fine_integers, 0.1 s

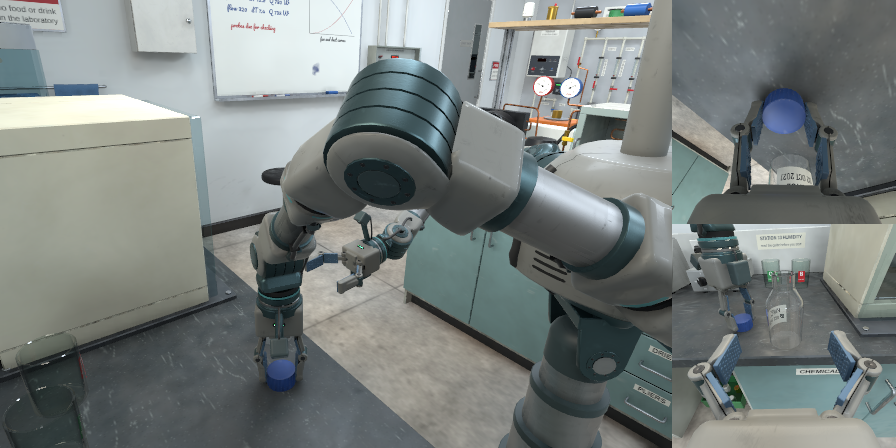R 456 -122 94, 69 72 -9, 73 -69 0, 96. L 493 71 23, 0 0 -100, 98 20 0, 45. Camera 355 589 505, 10 -92 -38, -99 -12 3
45607,-12249,9397,-18335,-7891,-16732,9574,49256,7112,2343,19885,24310,7,4496

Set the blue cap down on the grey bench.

45669,-12244,9389,-18338,-7887,-16725,9573,49193,7187,1812,19897,24323,8,7213
